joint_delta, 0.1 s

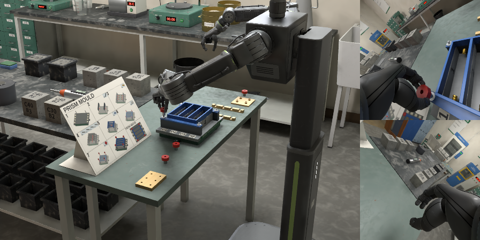R joints 78 79 -84 98 84 -48 5, 532 -404 1081, -1 0 -100, 97 26 -1, 27, tips 12 19 105, 20 59 105, 5 60 105, -8 34 55, -18 33 50. L joints 57 41 -82 101 42 -48 34, 524 91 931, 1 0 -100, -82 57 -1, 25, tips 12 -20 104, 20 -57 105, 5 -57 105, -8 -36 47, -18 -35 43. Torso joints 841. Base. Camera -555 1891 1815, 44 -80 -41, -88 -48 -1

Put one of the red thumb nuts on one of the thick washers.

R500500500500500500500501t500500500m500501500r500500500l500500499 L494496499491494507499485t501488498i499505499m500506498r500500500l501501501 B500500500
